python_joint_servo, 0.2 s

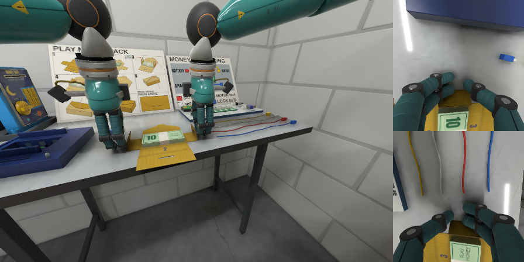R joints 105 64 -88 110 -102 73 75, 514 -171 19, 18 -4 -98, -98 4 -18, 13, tips 0 -16 146, 12 15 147, -12 14 146. L joints 91 38 -62 97 -115 95 72, 522 40 19, 18 3 -98, 98 -5 18, 13, tips 0 16 145, 12 -15 146, -12 -14 146. Torso joints 408. Base. Camera 185 -33 170, 85 -33 -41, -36 -93 0
right.servo_j([1.832, 1.109, -1.529, 1.920, -1.772, 1.267, 1.308])
right.gripper.move(0.013)
right.move_thumb(0.000, -0.016, 0.146)
right.move_index(0.012, 0.015, 0.147)
right.move_middle(-0.012, 0.014, 0.146)
left.servo_j([1.592, 0.657, -1.080, 1.694, -2.004, 1.659, 1.262])
left.gripper.move(0.013)
left.move_thumb(0.000, 0.016, 0.145)
left.move_index(0.012, -0.015, 0.146)
left.move_middle(-0.012, -0.014, 0.146)
torso.move(0.408)
base.move(0.000, 0.000, 0.000)

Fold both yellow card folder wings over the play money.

right.servo_j([1.837, 1.099, -1.526, 1.918, -1.770, 1.273, 1.315])
right.gripper.move(0.015)
right.move_index(0.012, 0.016, 0.147)
right.move_middle(-0.012, 0.015, 0.147)
left.servo_j([1.598, 0.650, -1.079, 1.692, -2.002, 1.664, 1.267])
left.gripper.move(0.015)
left.move_thumb(0.000, 0.016, 0.146)
left.move_middle(-0.012, -0.015, 0.147)
